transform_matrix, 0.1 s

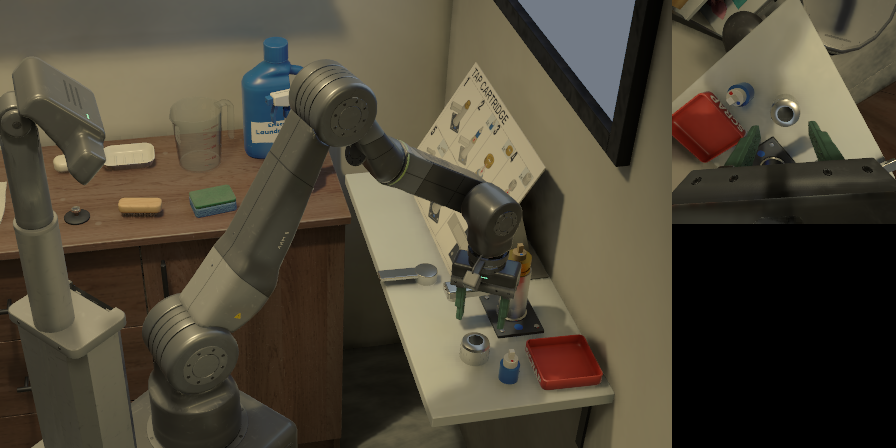R 513 -260 952, 0 0 -100, -30 95 0, 63. Base. Camera -775 -910 2183, 65 49 -59, 61 -79 1
matrix: -0.953 -0.304 0.003 0.513 -0.304 0.953 -0.001 -0.260 -0.003 -0.001 -1.000 0.952; gripper: 0.063
base: 0.000 0.000 0.000

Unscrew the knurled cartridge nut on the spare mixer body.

matrix: -0.985 0.170 0.001 0.524 0.170 0.985 -0.001 -0.260 -0.001 -0.001 -1.000 0.991
